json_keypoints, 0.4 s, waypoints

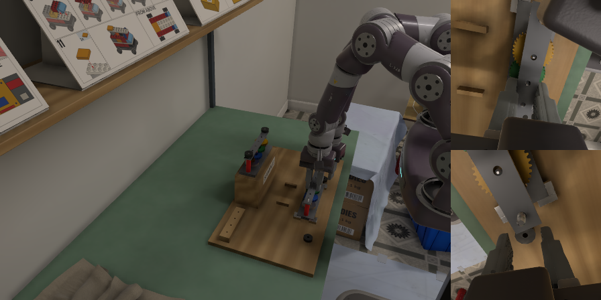R 355 -115 51, 0 0 -100, 97 -24 0, 35. L 370 7 82, 0 0 -100, -100 -2 0, 21. Base. Camera 253 937 789, 34 -77 -54, -91 -40 -1
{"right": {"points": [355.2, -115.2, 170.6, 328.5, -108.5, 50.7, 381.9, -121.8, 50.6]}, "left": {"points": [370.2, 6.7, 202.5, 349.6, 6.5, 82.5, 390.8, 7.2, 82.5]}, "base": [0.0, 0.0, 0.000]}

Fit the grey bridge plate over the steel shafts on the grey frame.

{"right": {"points": [354.4, -114.7, 153.8, 327.5, -108.0, 33.9, 381.0, -121.4, 33.8]}, "left": {"points": [370.1, 6.8, 202.4, 360.2, 6.7, 82.3, 380.4, 7.0, 82.4]}, "base": [0.0, 0.1, 0.000]}
